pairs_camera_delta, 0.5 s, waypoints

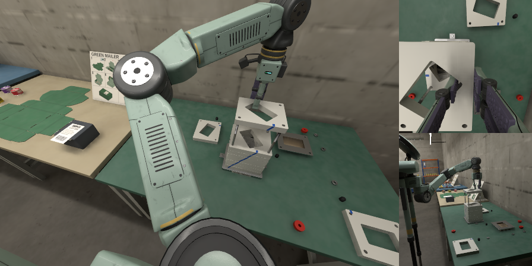R 201 -111 510, 0 69 72, 28 -69 67, 24. Base. Camera 570, 0 -70 -71

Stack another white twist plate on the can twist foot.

position x=+0 y=+8 z=+7 rotation rx=-0.5 ry=+0.3 rz=-0.3 grip=-23 | base forward=+0 left=+0 turn_left=+0.0
